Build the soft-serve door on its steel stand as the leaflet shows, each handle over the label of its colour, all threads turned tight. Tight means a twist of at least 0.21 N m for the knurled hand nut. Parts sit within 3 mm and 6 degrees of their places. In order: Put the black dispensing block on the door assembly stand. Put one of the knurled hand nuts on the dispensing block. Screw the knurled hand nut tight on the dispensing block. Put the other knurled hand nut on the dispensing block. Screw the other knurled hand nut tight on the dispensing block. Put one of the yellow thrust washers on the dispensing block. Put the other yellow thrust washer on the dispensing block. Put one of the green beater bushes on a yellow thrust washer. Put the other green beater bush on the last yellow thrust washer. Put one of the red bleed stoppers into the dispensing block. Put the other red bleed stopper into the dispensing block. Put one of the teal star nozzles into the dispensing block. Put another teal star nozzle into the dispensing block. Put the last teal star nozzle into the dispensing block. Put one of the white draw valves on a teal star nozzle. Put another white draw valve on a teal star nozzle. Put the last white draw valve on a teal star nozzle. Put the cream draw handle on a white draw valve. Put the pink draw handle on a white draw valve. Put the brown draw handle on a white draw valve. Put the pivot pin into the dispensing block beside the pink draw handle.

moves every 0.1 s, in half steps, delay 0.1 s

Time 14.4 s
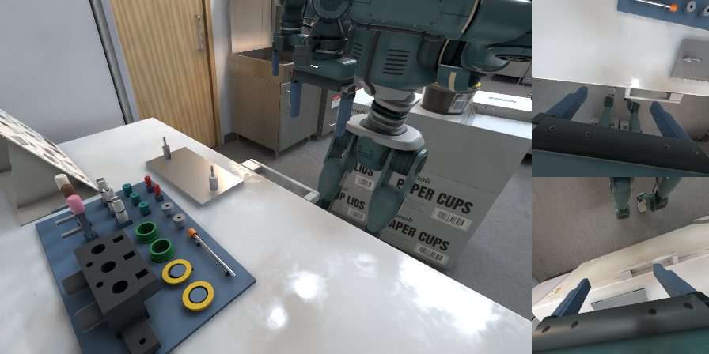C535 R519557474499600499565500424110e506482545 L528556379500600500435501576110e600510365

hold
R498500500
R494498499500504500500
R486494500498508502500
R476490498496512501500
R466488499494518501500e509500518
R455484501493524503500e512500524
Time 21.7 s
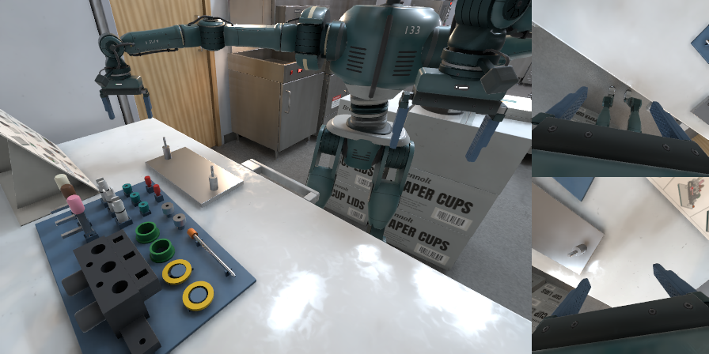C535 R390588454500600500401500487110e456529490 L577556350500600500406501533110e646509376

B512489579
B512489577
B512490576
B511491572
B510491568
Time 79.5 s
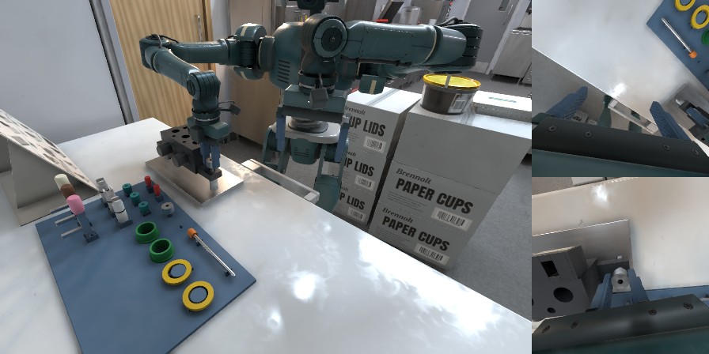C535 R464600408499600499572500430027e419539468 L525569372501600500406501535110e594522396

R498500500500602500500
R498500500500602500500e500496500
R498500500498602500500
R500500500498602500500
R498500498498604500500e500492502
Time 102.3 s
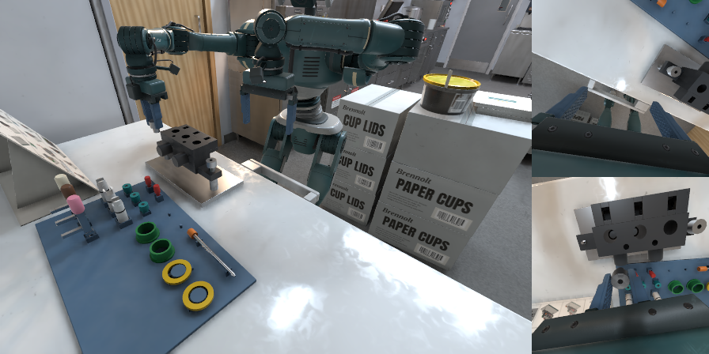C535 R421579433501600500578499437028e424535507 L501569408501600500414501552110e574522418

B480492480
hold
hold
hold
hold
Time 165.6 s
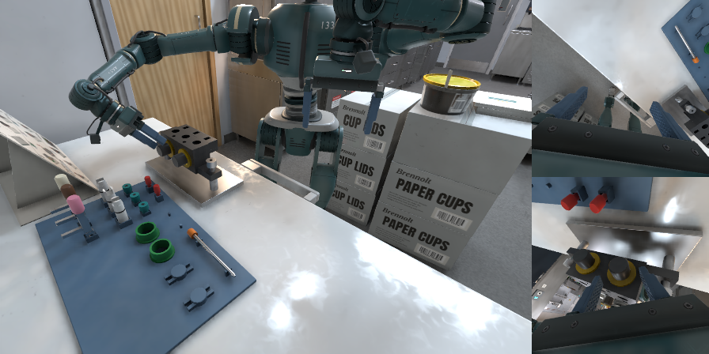C535 R421594429569571513436550558065e403540493 L537556375501600500402501522110e603509408

R485442496506504501500
R494464499527528506500
R498488500551554510500
R500500500561564512500
R500502498559560511500
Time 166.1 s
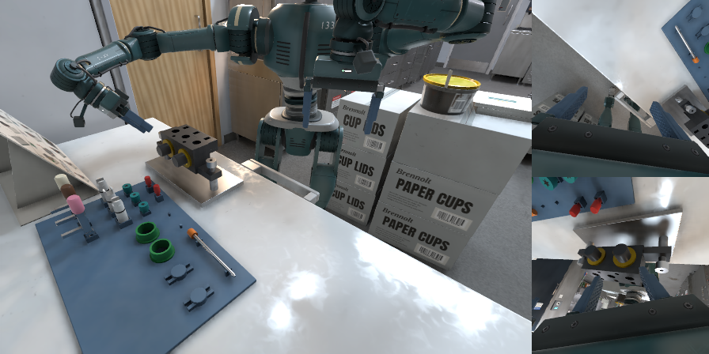C535 R417583428569571513449534579065e403537492 L537556375501600500402501522110e603509408

R500500498535536508500
R500500500512512504500
hold
hold
R498486498496498510500
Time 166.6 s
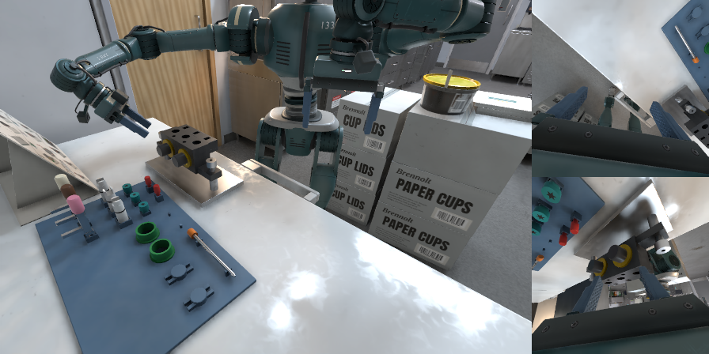C535 R417583428568572514474506596065e403536492 L537556375501600500402501522110e603509408

R499472492493498519500
R505474483490498527500e496476512
R511488471487498532500
R519506456487496534500
R525524445486496536500
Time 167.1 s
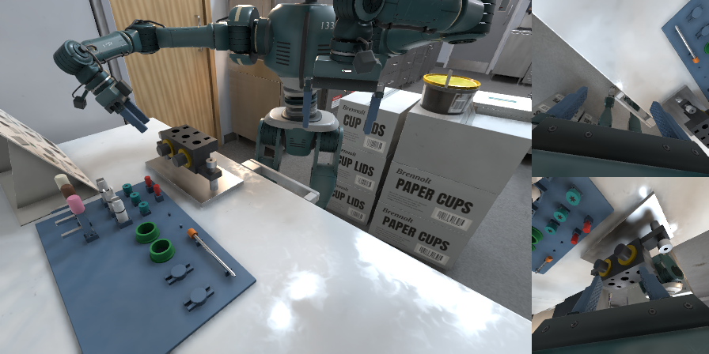C535 R418579424553585508471508595065e402532494 L537556375501600500402501522110e603509408

R526532439486498536500
R528534440487498534497
R528534440487498534500
R528532440487498534500
R528532438487496534500
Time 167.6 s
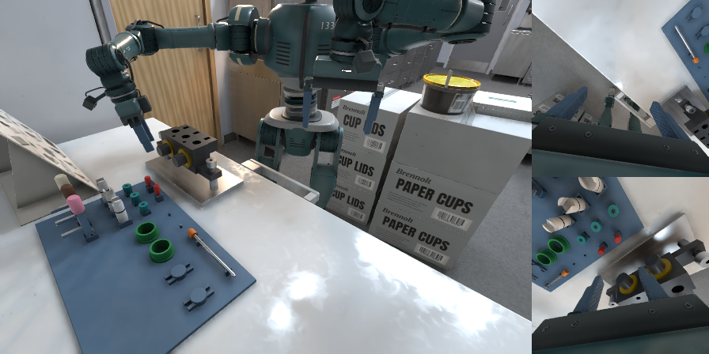C535 R425587408521598498466509594062e404532484 L537556375501600500402501522110e603509408

R528532440487496534500
R528532440487498534500
R528530440487498534500
R528530438486496536500
R528530438486496536500
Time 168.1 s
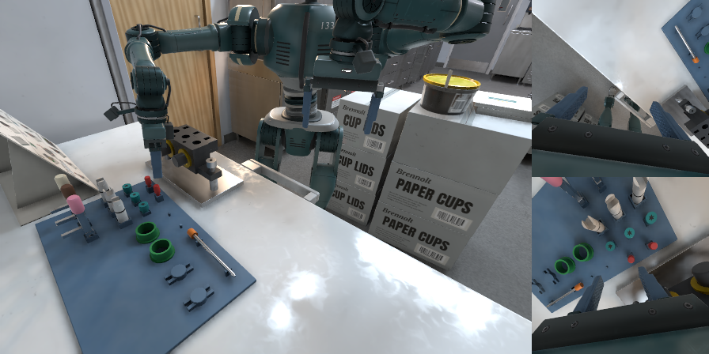C535 R433596391488598486460508591062e411534468 L537556375501600500402501522110e603509408

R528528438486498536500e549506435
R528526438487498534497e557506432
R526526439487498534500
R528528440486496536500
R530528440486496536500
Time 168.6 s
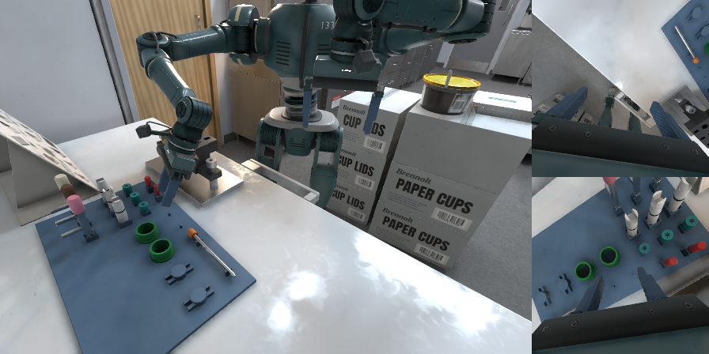C535 R441603373457586473456506590059e426536449 L537556374501600500402501522110e603509408

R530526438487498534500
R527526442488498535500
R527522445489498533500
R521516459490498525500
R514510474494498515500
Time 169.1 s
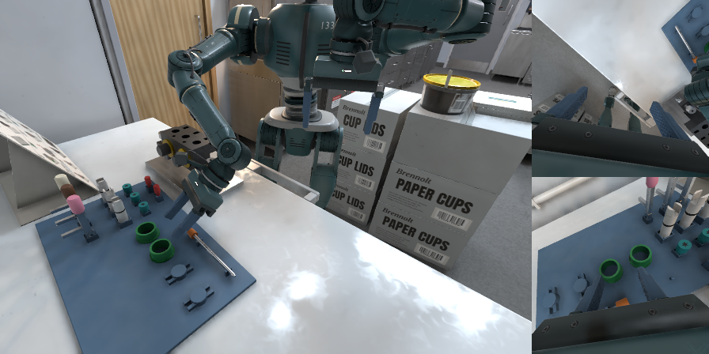C535 R449610357432564463453501588059e450545436 L537556374501600500402501522110e603509408

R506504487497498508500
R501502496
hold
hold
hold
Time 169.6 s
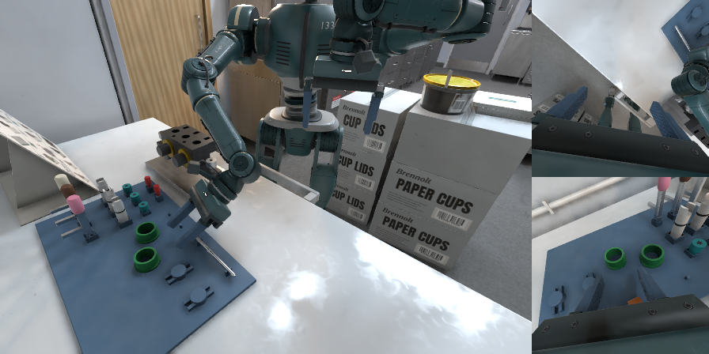C535 R451612353428557460452500587059e456548434 L537556375501600500402501522110e603509408

hold
hold
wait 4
R500484502500496500500
R497464504500490500500
R497450504500484500500
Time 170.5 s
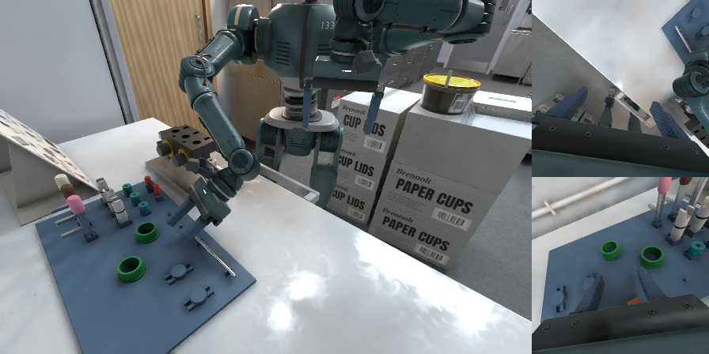C535 R451609353429557459450500586059e455547434 L537556374501600500402501522110e603509408

R497448504500482500500
R497460504500488500500
R500476502500492500500
R502490500
R500496500
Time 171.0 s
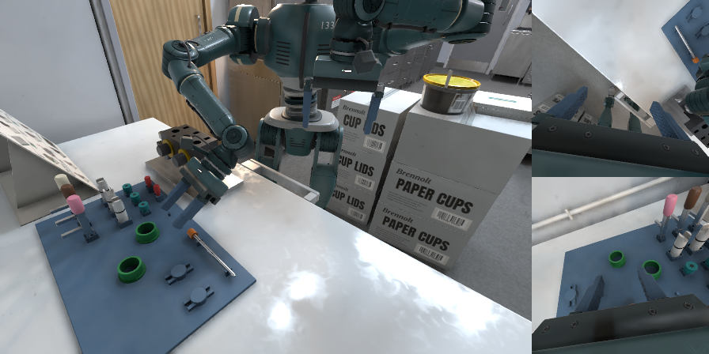C535 R450599354435557450440500580059e445539437 L537556375501600500402501522110e603509408

hold
hold
R500506500 L500504500
R500518500e502512498 L500518500e500518500
R500534500e502530498 L500536500e500536500
R500544500e500542500 L500546500e500544500
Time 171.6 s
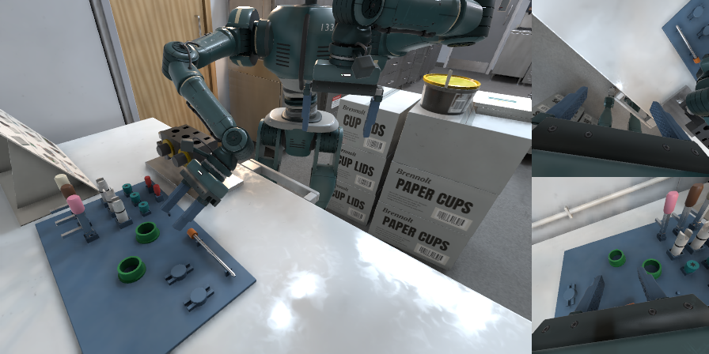C535 R450601354435557450440500580059e445539437 L537559375501600500402501522110e603511408

R500546500e500544500 L500544500e500544500
R500542500e500542500 L500538500e500542500
R500528500e498530500 L500526500e500532500
hold
hold
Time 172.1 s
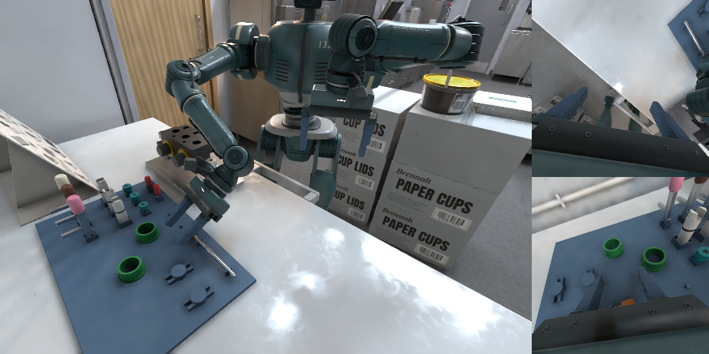C535 R450612354435557450440500580059e445550437 L537569374501600500402501522110e603522408

hold
hold
hold
R482502485500496500500
R465502468500492500500
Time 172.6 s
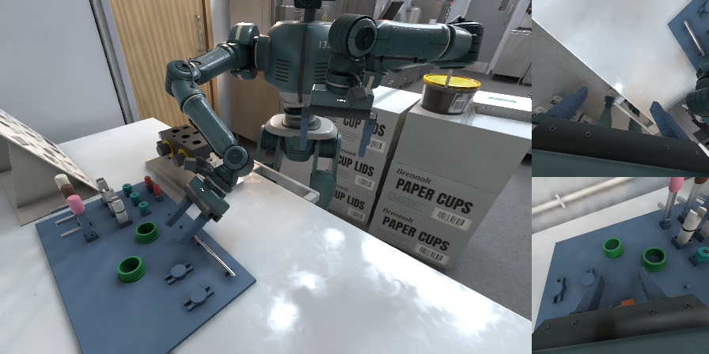C535 R450611354435557450439500579059e445550437 L537569375501600500402501522110e603522408

R453502454500488500500
R451502450500486500500
R462502462500488500500
R475500476
R490500488
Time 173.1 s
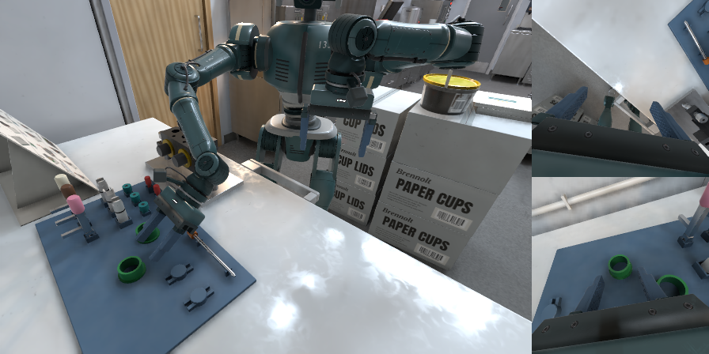C535 R438612343440557444432500573059e444552437 L537569375501600500402501522110e603522408

R498500498498498500500
hold
hold
hold
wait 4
R490510488
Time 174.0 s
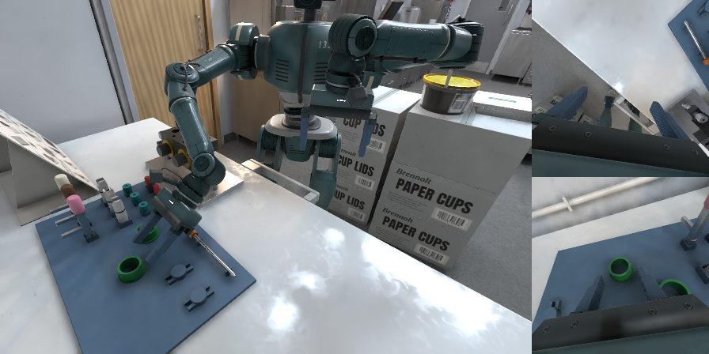C535 R437612342441557443431500572059e443552438 L537569375501600500402501522110e603522408

R481518479
R477524476
R477522476
R482518483
R488510488
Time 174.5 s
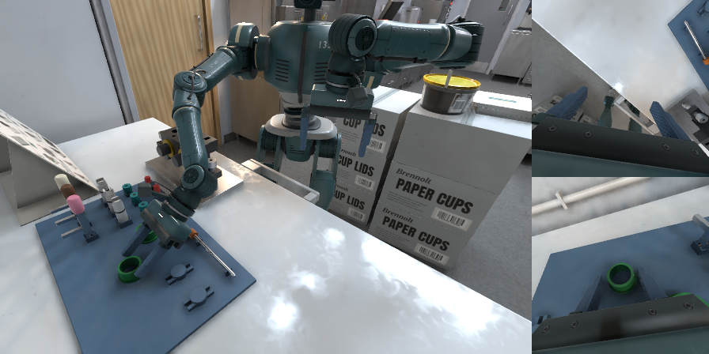C535 R432617337441557443431500573059e449557436 L537569375501600500402501522110e603522408

hold
hold
R500500500
R500500500500500500460
R500500500500500500460
R500500500500500500460
